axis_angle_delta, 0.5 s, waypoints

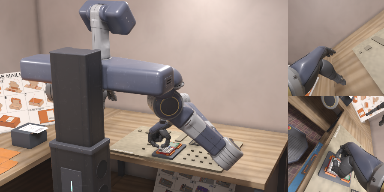R 359 -65 41, 9 -12 -99, 7 99 -12, 2, tips 18 34 106, 19 58 108, 6 43 70, -10 41 61, -22 40 55. L 467 251 162, 26 0 -97, -97 0 -26, 96, tips 15 12 123, 21 -106 124, 4 -106 125, -13 -107 122, -28 -104 102. Base. Camera -1191 -782 760, 86 44 -28, 45 -89 -2

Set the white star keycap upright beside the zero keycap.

right position: -0.2 0.1 -1.2; rotation: -0.05 0.88 0.47 2.4; gripper: 0.0; thumb: 0.0 0.2 -0.1; index: 0.0 -0.2 -0.1; middle: 0.0 0.0 0.1; ring: 0.0 0.0 0.1; little: 0.0 0.0 0.0
left position: 0.0 0.0 0.0
base: 0.0 0.0 0.0
